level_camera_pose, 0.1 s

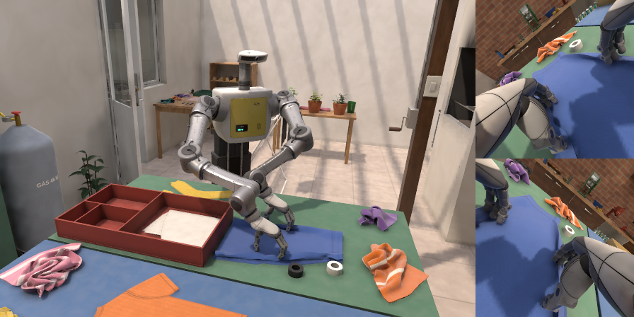R 136 765 1086, 1 100 -1, 96 -1 -29, 74, tips 11 6 134, 25 96 136, 7 96 135, -12 97 131. L 188 766 1259, 2 100 0, -96 2 29, 74, tips 11 -6 134, 25 -96 136, 7 -96 135, -11 -96 131. Base. Camera 1595, 1 34 94, 100 -2 0
R534691521501600499596499471074t500500500i500500500m500500500r500500500 L547692565502600500404502529074t500500500i500500500m500500500r500500500 B500500500

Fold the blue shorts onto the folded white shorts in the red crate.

R534692521501600499596499471074m500499500r500501500 L547692565501600500404501529074
